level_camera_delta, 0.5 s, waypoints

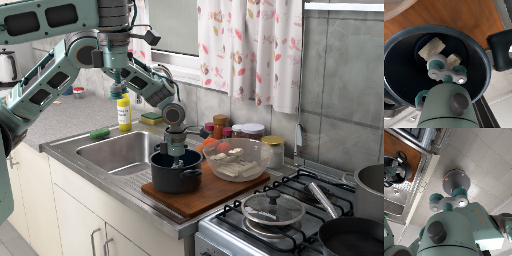R -162 220 880, 0 100 0, -7 0 -100, 40. L -60 541 1179, 0 100 -1, -27 -1 -96, 0. Camera 603, -1 32 95, 100 3 0

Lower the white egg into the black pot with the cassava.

R500500500 L500500500500500500540
